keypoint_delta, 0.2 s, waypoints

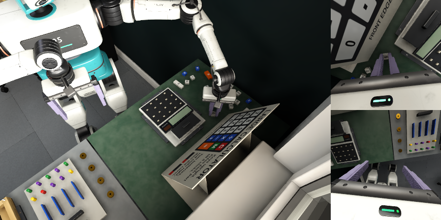R -309 650 411, 0 100 0, -91 0 -41, 128. L 195 887 524, 0 100 0, -99 0 14, 18. Base. Camera 905, -3 85 52, 100 3 0

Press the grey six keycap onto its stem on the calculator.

L499483500518500497482500502 B500500500
